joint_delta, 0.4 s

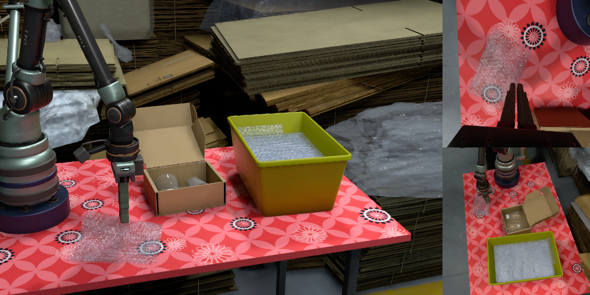R joints 36 10 144 28 -39, 203 -149 50, -3 2 -100, -5 100 3, 4. Camera 144 -1169 605, 24 90 -37, 97 -26 0

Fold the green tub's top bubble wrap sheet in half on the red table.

R491526501479508502
